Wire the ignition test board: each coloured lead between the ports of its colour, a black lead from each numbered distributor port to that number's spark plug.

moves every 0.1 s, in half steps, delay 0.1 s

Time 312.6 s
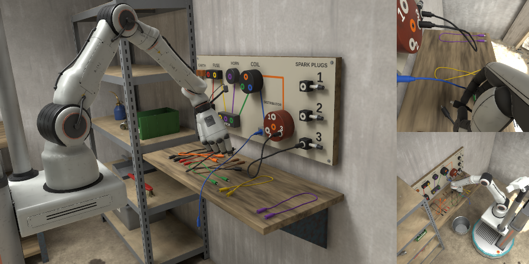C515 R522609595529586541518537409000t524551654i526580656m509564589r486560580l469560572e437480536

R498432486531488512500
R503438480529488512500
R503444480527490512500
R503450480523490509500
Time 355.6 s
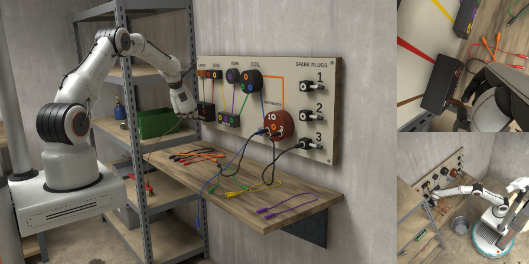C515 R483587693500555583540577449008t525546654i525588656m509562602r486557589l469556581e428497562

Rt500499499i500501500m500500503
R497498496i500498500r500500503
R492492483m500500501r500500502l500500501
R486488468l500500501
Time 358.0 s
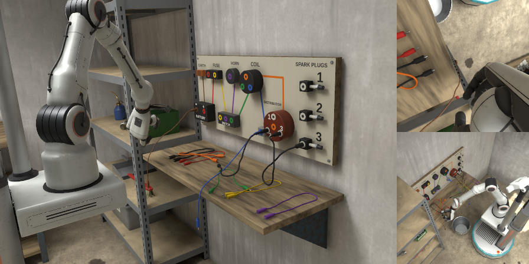C515 R439603655520540590447581475017t524540654i524594656m509562605r486557593l470555585e415474538

R469514476506512517500
R467514473506512517500
R467514475506512517500
R465516475508514519500
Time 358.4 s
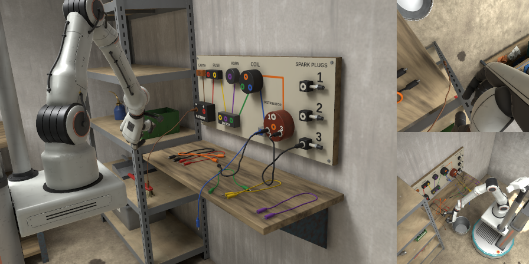C515 R432606650524539589436575484017t524540654i524594656m509562605r486557593l470555585e414473537

R465518475508514519500
R467524473507516521500
R471530478509518523500
R474538480509520525500
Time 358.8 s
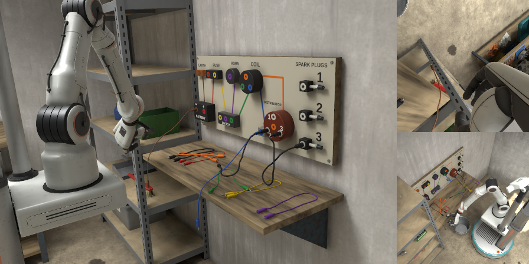C515 R425610645529539588424565496017t524540654i524594656m509562605r486557593l470555585e413473537

R482548485509520525500
R489556490510522528500
R497564496510522528500
R500566498510522528500
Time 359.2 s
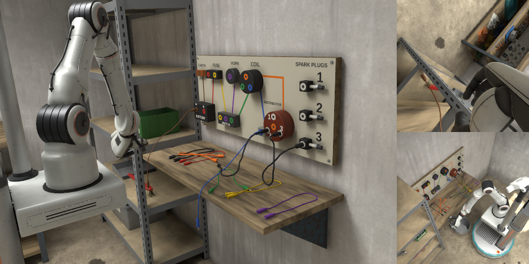C515 R422620642535539585414549513017t524540654i524594656m509562605r486557593l470555585e415479547

R502566500510522528500
R502568500510522530500
R502566502510522528500
R504564503510522528500
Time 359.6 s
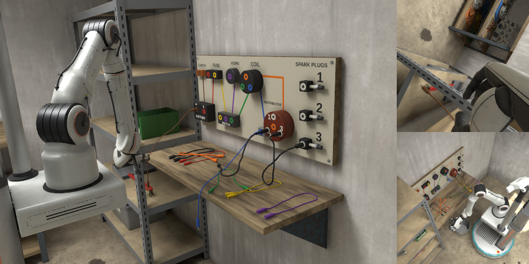C515 R422635643541542581409528532017t524540654i524594656m509562605r486557593l470555585e420493561

R503562504510522528500
R507558509510522528500
R510552515511520526500
R513542522509518521500
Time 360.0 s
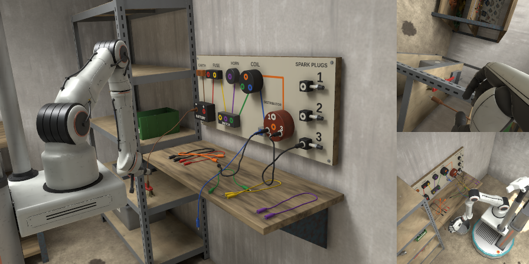C515 R424649644546546576413506549017t524540654i524594656m509562605r486557593l470555585e423510572

R517536526506512515500
R518528529503504508500
R514518518
hold
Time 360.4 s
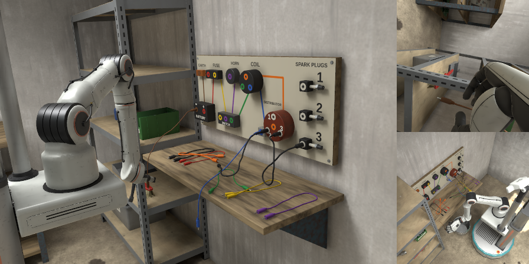C515 R428657650547548574418494557017t524540654i524594656m509562605r486557593l470555585e425521577

hold
hold
hold
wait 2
R500498500
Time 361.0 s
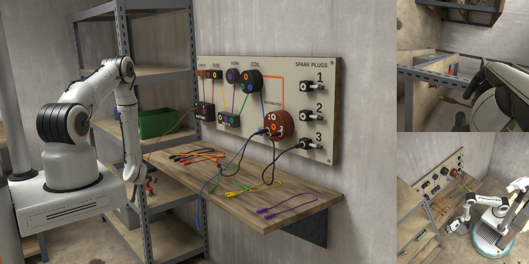C515 R428658651547548574418493557017t524540654i524594656m509562605r486557593l470555585e425522577

hold
hold
hold
R494510501498500500500
R487520506496500501500
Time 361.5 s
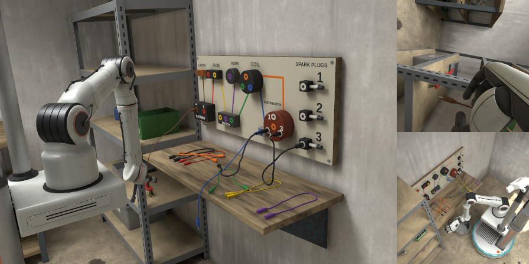C515 R429658651547548574418493557017t524540654i524594656m509562605r486557593l470555585e425521577

R485526508494500501500
R489524509
R494522511498500500500
R502518512
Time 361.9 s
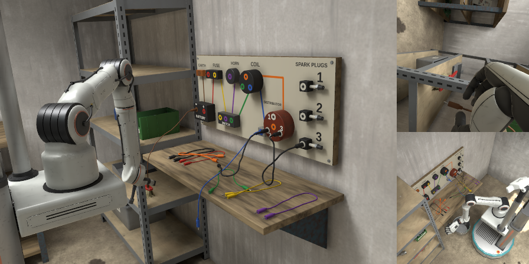C515 R426663653547551572418495557017t524540654i524594656m509562605r486557593l470555585e423525579

R507510511
R507506507
R503502504
hold
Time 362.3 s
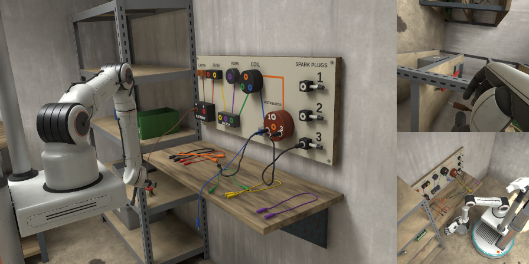C515 R427666657547551572418495557017t524540654i524594656m509562605r486557593l470555585e423528580

hold
hold
Rt500504500i500495500
hold
hold
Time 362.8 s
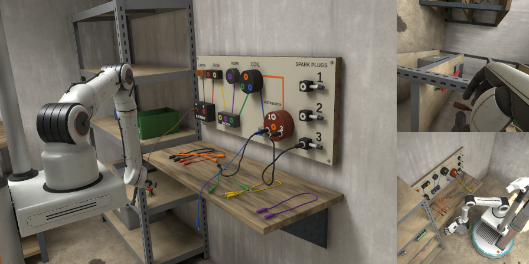C515 R427666657547551572418495557014t524541654i524592656m509562605r486557593l470555585e423528580

Rt500502500i501495500
Rt500502500i501495500
Ri501495500
Rt500503500i500495500
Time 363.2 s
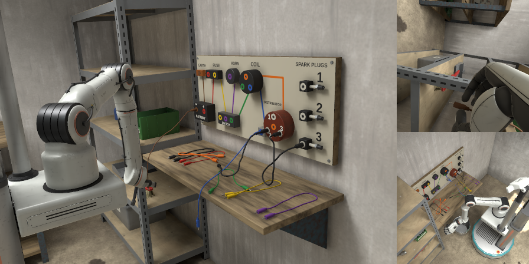C515 R427666657547551572418495557008t524545654i525587657m509562605r486557593l470555585e423528580

Rt500503500i500495500
Rt500504500i500495500
Rt500504500i501495500
Rt500504500i501495500
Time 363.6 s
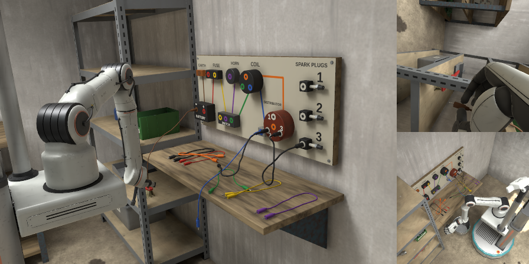C515 R427666657547551572418495557002t524548655i526581657m509562605r486557593l470555585e423528580

Rt500504500i501495500
Rt500504500i500495500
Rt501504498i501495497
Rt502514493i503486491m500500496r500500497l500501497
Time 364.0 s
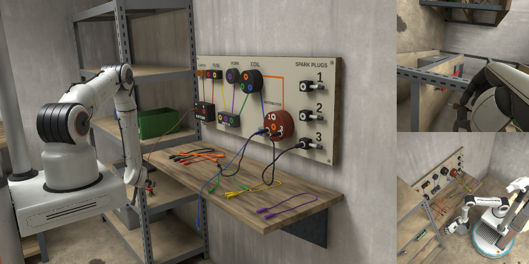C515 R427666657547551572418495557000t524551656i526578658m509562605r486557593l470555585e423528580

Rt504523486i505478484m500499495r500500496l501500496
Rt503526484i504476483m500500495r500500496l501501496
Rt503528484i503475483m500500495r500500496l501501496
Ri505475483m500500496r499500496
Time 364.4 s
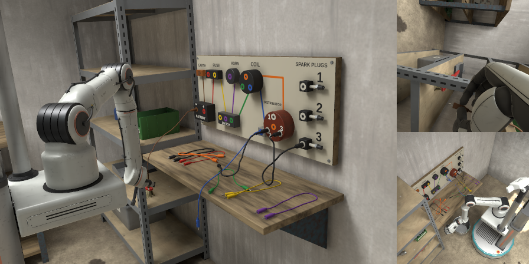C515 R427666657547551572418495557000t524550656i527577657m509562600r486557589l470556581e423528580

Rm500500496r499500496l501501497
Rt504528483m500500496r500501496l500501497
hold
Rm500500496r500501496l500501497
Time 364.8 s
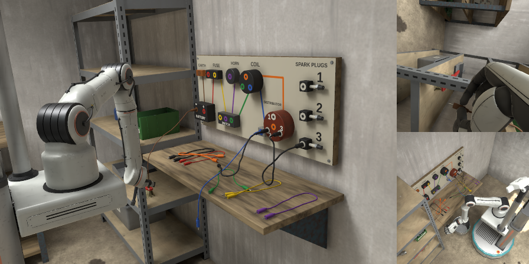C515 R427666657547551572418495557000t524550656i526577657m509562595r486558585l470558577e423528580

Rm500501496r499501496l500501497
hold
R497488496
R489470490m500501498r500502499l500501499
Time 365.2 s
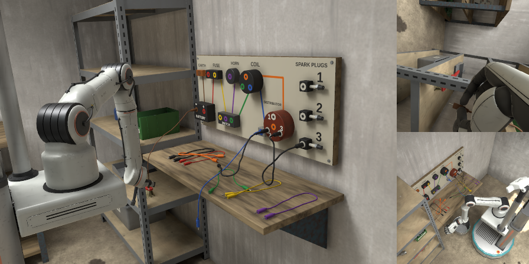C515 R427666656547551572418495557000t524550656i526577657m509563590r486559580l469559573e423527579

R480448487
R474430484
R474412482
R474400482500500498500
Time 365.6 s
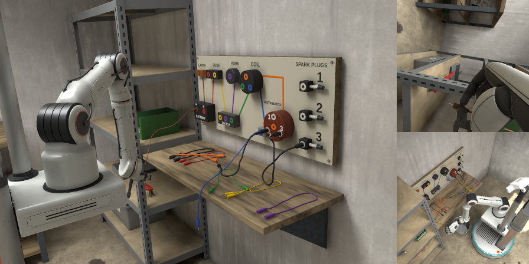C515 R423654654547551572418495557000t524550656i526577657m509564589r486560580l469560573e420518577

R474396484499496494500
R476394485500494488500
R476392483498490482500
R476394483497486475500
